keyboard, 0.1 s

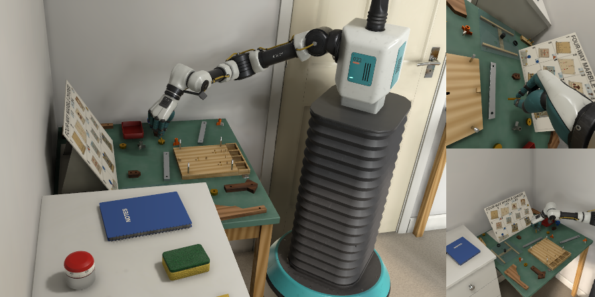R -172 865 1628, -18 98 9, -44 0 -90, 0, tips 15 38 125, 16 54 126, 6 44 69, -10 41 61, -21 40 55. Base. Camera 978, 3 49 87, 100 -6 0

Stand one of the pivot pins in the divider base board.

> d14 r1 w1 e7 l1
